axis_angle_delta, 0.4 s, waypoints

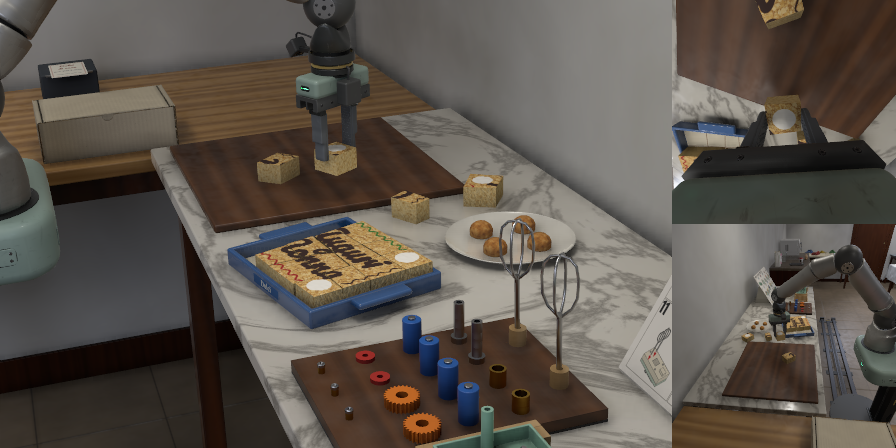R 569 -34 898, 0 0 -100, 89 45 0, 47. Base. Camera 112 -1574 1441, 26 89 -38, 95 -30 -5

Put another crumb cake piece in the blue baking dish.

position: -3.9 -12.8 -0.6; rotation: 0.01 -0.01 -1.00 12.4; gripper: 4.5
base: 0.0 0.0 0.0
